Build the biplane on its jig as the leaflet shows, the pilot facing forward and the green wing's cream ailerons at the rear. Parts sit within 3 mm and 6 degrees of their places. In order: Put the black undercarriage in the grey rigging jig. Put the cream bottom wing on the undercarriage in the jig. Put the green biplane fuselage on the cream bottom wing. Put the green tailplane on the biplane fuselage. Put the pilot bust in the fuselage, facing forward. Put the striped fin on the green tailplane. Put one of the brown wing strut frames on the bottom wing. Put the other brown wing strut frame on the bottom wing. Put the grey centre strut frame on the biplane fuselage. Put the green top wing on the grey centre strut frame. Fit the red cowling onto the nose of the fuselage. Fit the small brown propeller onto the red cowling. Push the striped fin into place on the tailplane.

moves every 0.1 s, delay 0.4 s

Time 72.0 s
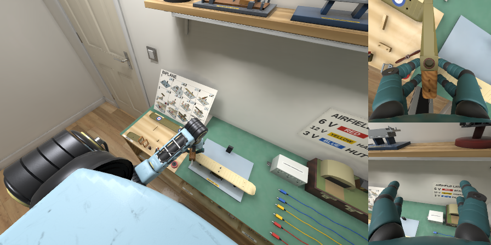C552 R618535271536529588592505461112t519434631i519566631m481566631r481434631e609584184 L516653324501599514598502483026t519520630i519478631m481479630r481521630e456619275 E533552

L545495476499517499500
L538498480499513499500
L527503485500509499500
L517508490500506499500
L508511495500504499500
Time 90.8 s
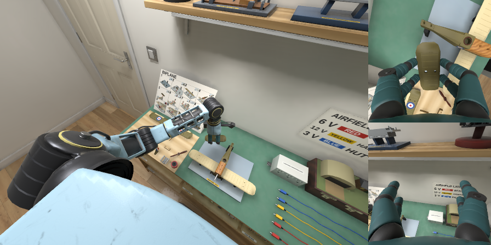C552 R617535270536529588592505461112t519434631i519566631m481566631r481434631e609584184 L545646336519598494471500404039t519525631i519471631m481473631r481528631e465604309 E533552

L532503494505515506500
L523507495504511504500
L515510496503508502500
L506511498502505501500
L502510499
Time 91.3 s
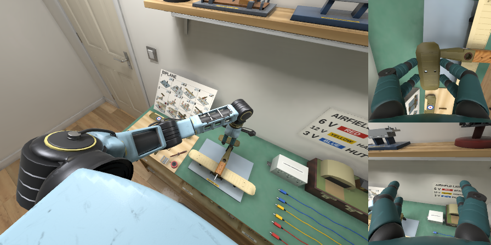C552 R617535270536529588592505460112t519434631i519566631m481566631r481434631e609584184 L562647334503600497445499416039t519525631i519471631m481473631r481528631e488592308 E533552

L499508500
L499506499
L498504499
L499502499
hold
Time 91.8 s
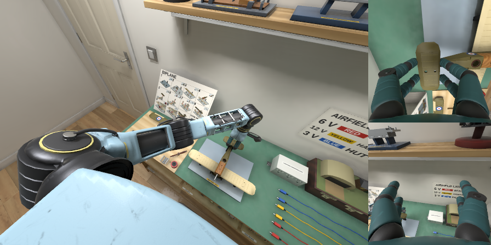C552 R617535270536529588592505461112t519434631i519566631m481566631r481434631e609584184 L566652333500600500439500421039t519525631i519471631m481473631r481528631e494589306 E533552

L498500500
L498500500
hold
hold
hold
hold
